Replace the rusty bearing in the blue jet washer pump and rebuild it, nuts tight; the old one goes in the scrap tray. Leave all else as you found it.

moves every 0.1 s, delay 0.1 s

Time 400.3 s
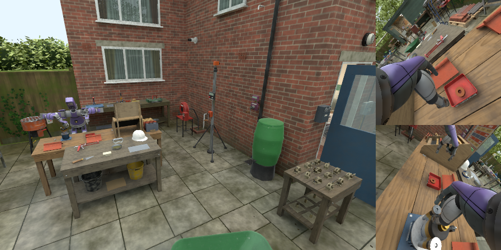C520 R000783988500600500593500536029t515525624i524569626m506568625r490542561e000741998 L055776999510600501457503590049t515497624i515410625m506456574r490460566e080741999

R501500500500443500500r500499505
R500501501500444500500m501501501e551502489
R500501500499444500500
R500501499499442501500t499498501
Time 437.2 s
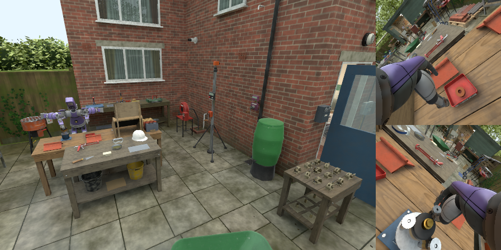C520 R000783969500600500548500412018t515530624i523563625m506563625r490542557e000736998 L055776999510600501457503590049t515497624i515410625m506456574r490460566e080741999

R500500499500556500500
R500500499500556500500e551487495
R500501499500558500500e555479501
R500501500500557501500e554470509
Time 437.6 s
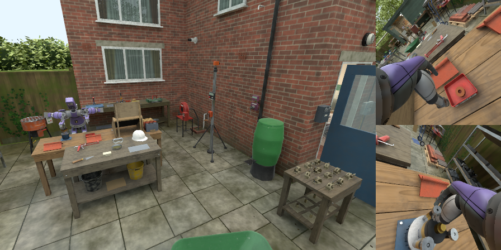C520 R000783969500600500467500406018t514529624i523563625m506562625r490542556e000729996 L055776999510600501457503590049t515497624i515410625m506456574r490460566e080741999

R500500500500556501500e552473513
R499500499500556501500t501510498i500496499m500497499e549481514
R499500499500557500500t500502500i500499500m500499500e543496510
R500500500499538500500t500499500i500501500m500501500
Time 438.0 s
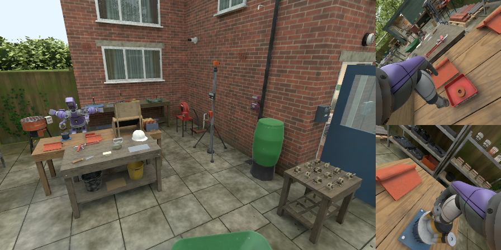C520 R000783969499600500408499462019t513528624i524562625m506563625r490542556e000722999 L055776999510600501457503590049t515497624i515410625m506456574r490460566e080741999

R500500500500495500500t501499500i499502500m500501500
R500500500500460500500t501498500i500502500m500502500e476486501
R499500500500445500500t501498500i500503500m500503500
R500500500500443500500t500497500i500503500
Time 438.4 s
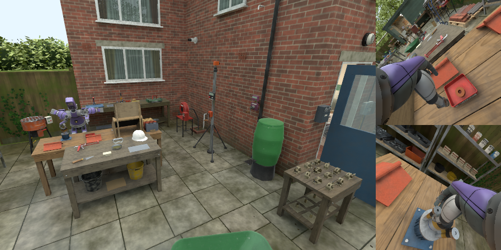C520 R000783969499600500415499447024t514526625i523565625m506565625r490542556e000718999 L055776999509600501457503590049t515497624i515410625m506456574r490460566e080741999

R500500500500444499500
R500500501501444499500t500499500i500502500m500502500r500499503e445514493
R500500501500443500500t501500500r500499505
R500500499500445500500t501501500r500498506
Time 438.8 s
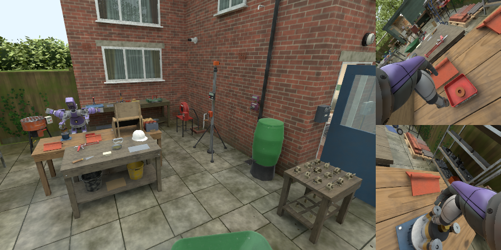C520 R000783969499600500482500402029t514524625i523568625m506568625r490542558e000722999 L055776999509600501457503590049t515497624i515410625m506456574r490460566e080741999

R500500500500443499500i500501500r500499506
R499500500501446499500r500499505
R499500499500449499500
R499501499500452499500e479515504
